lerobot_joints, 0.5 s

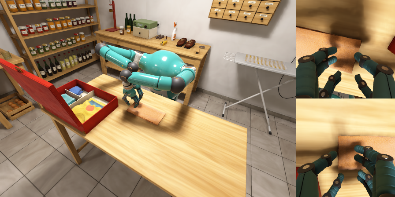R joints 140 59 -89 122 106 -73 -7, 413 -35 62, 6 12 -99, -14 98 11, 37, tips 0 -28 145, 12 26 146, -12 26 147. L joints 132 37 -80 85 -72 97 -4, 486 -14 64, -10 9 -99, 14 -98 -11, 37, tips 0 27 145, 12 -26 146, -12 -26 147. Torso joints 326. Base. Camera 1073 424 714, -69 -37 -63, -51 86 5
{"right_j1.pos": 139.9, "right_j2.pos": 58.9, "right_j3.pos": -89.0, "right_j4.pos": 121.8, "right_j5.pos": 106.4, "right_j6.pos": -72.5, "right_j7.pos": -7.3, "right_grip.pos": 29, "right_thumb_x.pos": 0.0, "right_thumb_y.pos": -27.5, "right_thumb_z.pos": 145.3, "right_index_x.pos": 11.5, "right_index_y.pos": 26.3, "right_index_z.pos": 146.3, "right_middle_x.pos": -11.5, "right_middle_y.pos": 26.3, "right_middle_z.pos": 146.9, "left_j1.pos": 131.7, "left_j2.pos": 36.9, "left_j3.pos": -79.6, "left_j4.pos": 85.1, "left_j5.pos": -72.3, "left_j6.pos": 97.0, "left_j7.pos": -4.3, "left_grip.pos": 29, "left_thumb_x.pos": 0.0, "left_thumb_y.pos": 27.4, "left_thumb_z.pos": 145.4, "left_index_x.pos": 11.5, "left_index_y.pos": -26.1, "left_index_z.pos": 146.3, "left_middle_x.pos": -11.5, "left_middle_y.pos": -26.5, "left_middle_z.pos": 146.5, "t1.pos": 326.5, "forward.pos": 0.0, "left.pos": 0.0, "turn_left.pos": 0.0}

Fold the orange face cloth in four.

{"right_j1.pos": 139.8, "right_j2.pos": 58.7, "right_j3.pos": -90.2, "right_j4.pos": 123.9, "right_j5.pos": 103.8, "right_j6.pos": -71.1, "right_j7.pos": 3.1, "right_grip.pos": 29, "right_thumb_x.pos": 0.0, "right_thumb_y.pos": -27.7, "right_thumb_z.pos": 145.5, "right_index_x.pos": 11.5, "right_index_y.pos": 27.1, "right_index_z.pos": 146.2, "right_middle_x.pos": -11.5, "right_middle_y.pos": 26.3, "right_middle_z.pos": 146.9, "left_j1.pos": 131.4, "left_j2.pos": 31.8, "left_j3.pos": -80.0, "left_j4.pos": 81.4, "left_j5.pos": -73.9, "left_j6.pos": 97.7, "left_j7.pos": -11.7, "left_grip.pos": 29, "left_thumb_x.pos": 0.0, "left_thumb_y.pos": 27.2, "left_thumb_z.pos": 145.4, "left_index_x.pos": 11.5, "left_index_y.pos": -26.4, "left_index_z.pos": 146.6, "left_middle_x.pos": -11.5, "left_middle_y.pos": -26.6, "left_middle_z.pos": 146.5, "t1.pos": 326.5, "forward.pos": 0.0, "left.pos": -0.1, "turn_left.pos": 0.0}
